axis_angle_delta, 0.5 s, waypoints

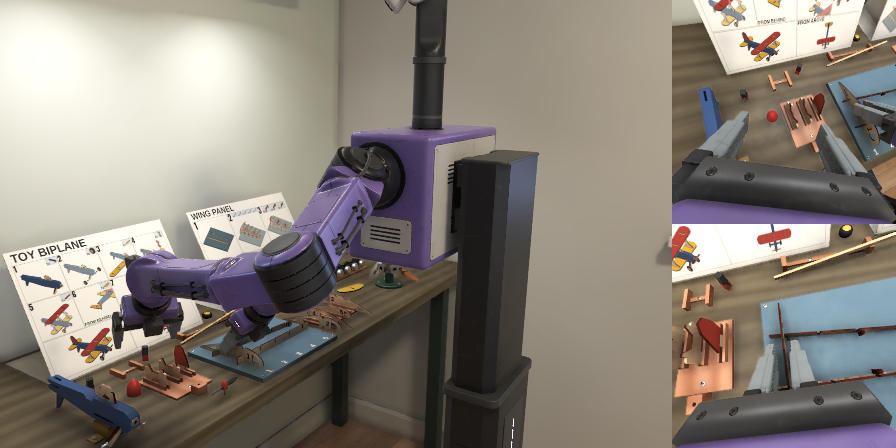R 428 192 45, 64 0 -77, 0 -100 0, 20. L 432 420 147, 57 -31 -76, -48 -88 0, 94. Base. Camera -497 1136 628, 55 -81 -22, -83 -56 1

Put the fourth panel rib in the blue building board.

right position: 0.0 -0.9 4.3; rotation: 0.10 0.03 0.99 0.6; gripper: 2.4
left position: 0.0 0.0 0.0
